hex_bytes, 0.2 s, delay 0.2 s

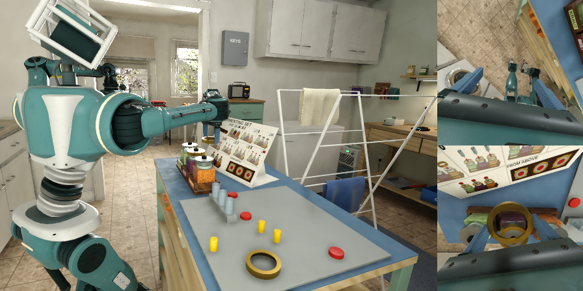R -28 278 1185, 0 100 0, 57 0 -82, 87. L -493 182 1178, 0 100 0, 87 0 -49, 110. Base. Camera 469, 1 25 97, 100 -3 0

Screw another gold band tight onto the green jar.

7FC5CE8218018075D14B8800800800800800800000800800800
